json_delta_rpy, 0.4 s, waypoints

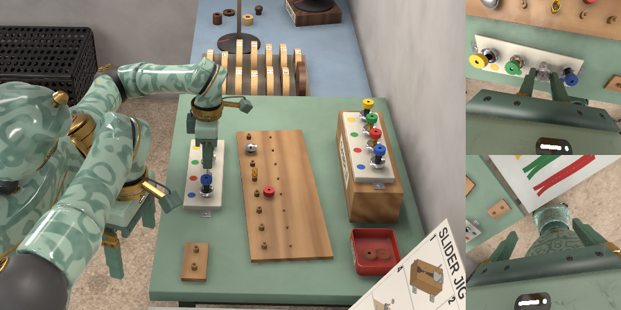R 348 32 231, 0 0 -100, 0 -100 0, 110. L 310 474 77, -1 1 -100, 30 -96 -1, 30. Base. Camera 746 -656 1014, -25 75 -61, 95 32 1

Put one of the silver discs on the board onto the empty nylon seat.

{"right": {"position": {"x": 0.0, "y": 0.1, "z": 0.0}}, "left": {"position": {"x": -0.1, "y": -0.6, "z": -11.1}, "grip": 0.13}, "base": {"forward": 0.2, "left": 0.0, "turn_left": 0.0}}
